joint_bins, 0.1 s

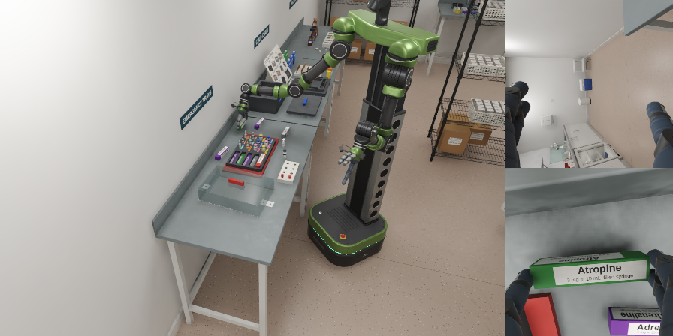R joints 46 35 51 40 -82 84, 555 -614 51, 7 -7 -99, -73 -68 0, 125, tips 0 -71 146, 12 72 147, -12 71 147. L joints 25 0 135 -1 -104 -2, 529 429 318, 86 40 -33, -31 -11 -94, 126, tips 0 75 145, 12 -74 147, -12 -74 147. Torso joints 736. Base. Camera 1481 1421 1364, -35 -71 -61, -89 45 -2

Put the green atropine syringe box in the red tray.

123 124 143 127 123 139 223 128 128 128 128 128 128 128 128 128 128 128 128 128 128 128 255 128 128 128 128 128 128 128 128 128 128 128 128 128
